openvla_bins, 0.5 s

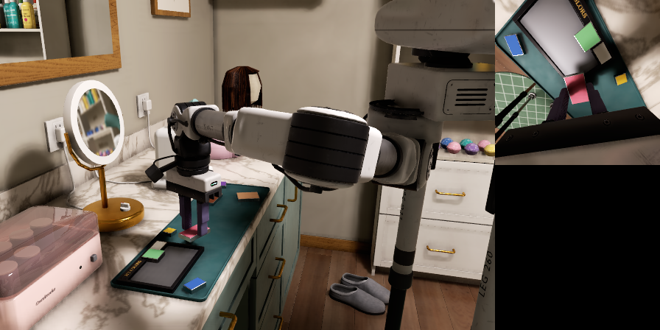R -109 126 868, -1 95 31, -79 -20 58, 35. Camera 444, 1 -95 -30

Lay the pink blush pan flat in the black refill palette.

102 160 57 128 62 106 73
